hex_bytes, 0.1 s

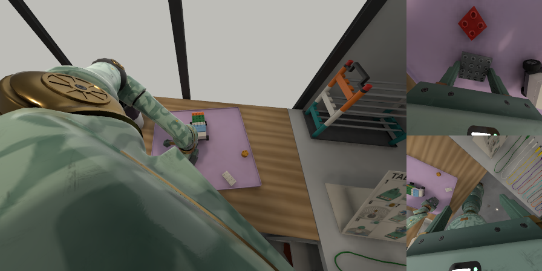R 346 163 71, 0 100 0, 68 0 -73, 110. L -66 663 305, 0 100 1, 39 -1 92, 63. Base. Head 47 56. Camera 684, 0 83 56, 100 0 0

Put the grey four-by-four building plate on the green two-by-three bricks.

80080080080080080000080D82276480D7FA7E3886800800800800800
